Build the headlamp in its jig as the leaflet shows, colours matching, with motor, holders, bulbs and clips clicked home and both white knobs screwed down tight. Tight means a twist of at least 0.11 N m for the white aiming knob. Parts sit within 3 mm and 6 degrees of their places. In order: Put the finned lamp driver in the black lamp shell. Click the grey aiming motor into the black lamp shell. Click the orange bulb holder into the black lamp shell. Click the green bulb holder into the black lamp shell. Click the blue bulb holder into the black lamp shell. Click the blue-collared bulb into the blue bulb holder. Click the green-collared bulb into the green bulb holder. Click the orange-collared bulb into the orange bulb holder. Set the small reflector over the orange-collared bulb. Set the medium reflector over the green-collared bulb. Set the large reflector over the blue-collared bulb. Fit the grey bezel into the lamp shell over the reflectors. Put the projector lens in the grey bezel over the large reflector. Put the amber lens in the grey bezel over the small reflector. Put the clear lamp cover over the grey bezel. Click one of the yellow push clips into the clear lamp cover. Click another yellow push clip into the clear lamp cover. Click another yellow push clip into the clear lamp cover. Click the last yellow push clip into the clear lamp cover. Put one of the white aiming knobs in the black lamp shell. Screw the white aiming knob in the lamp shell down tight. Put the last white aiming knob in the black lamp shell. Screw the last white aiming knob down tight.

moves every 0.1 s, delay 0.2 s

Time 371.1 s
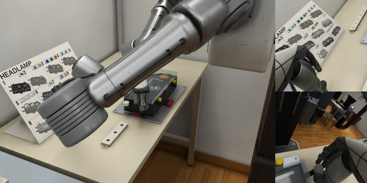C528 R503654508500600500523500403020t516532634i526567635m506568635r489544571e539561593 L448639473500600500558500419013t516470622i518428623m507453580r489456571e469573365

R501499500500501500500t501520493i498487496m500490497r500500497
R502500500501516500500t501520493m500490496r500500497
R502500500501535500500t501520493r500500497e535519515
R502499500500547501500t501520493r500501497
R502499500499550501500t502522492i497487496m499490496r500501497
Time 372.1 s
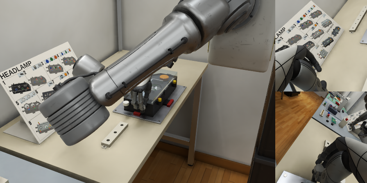C528 R503654508501600499430500428016t516535634i526566635m507567635r489545561e577594592 L448639473500600500558500419013t516470622i518428623m507453580r489456571e469573365

Rt501520493i497489496
Rt501519493m499491496
Rt501518494i497490497m499492497
R501499500500501500500t501520493i498489496m499491496
R501499500500515500500t503532486i497483493m499485493r500499501
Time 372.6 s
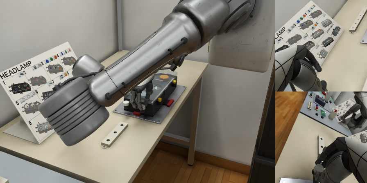C528 R503654508500600500425500433016t516534634i526566635m507567635r489547560e579595591 L448639473500600500558500419013t516470622i518428623m507453580r489456571e469573365

R501499500500531500500t504539481i496479491m499482491
R502499500500529501500t505540480i495479491m499481491
R502499500501515501500t504539481r500500499
Rt504539481i495478491
R500499500500501500500t504539481
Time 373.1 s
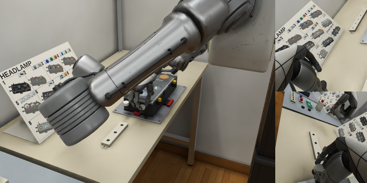C528 R503654508500600499408500460014t516535633i527566635m505566634r489546561e588607582 L448639473500600500558500419013t516470622i518428623m507453580r489456571e469573365

Rt504539481
R501499500500502500500t504539481
R501499499501515500500t504539481
R501499499501531500500t504539481
R502499500500529500500t504539481
